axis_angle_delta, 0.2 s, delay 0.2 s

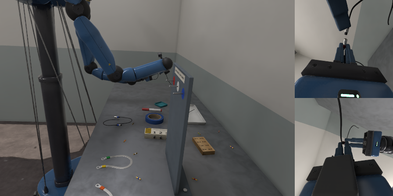R 623 14 251, 24 90 -37, -85 1 -53, 9. L 618 81 238, 94 1 33, 33 7 -94, 9. Base. Camera 135 -1260 520, 27 90 -34, 96 -27 5

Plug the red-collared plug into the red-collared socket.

right position: 0.0 0.0 0.0; gripper: 0.0
left position: 0.2 -1.1 0.4; rotation: 0.01 1.00 0.04 6.2; gripper: 0.0
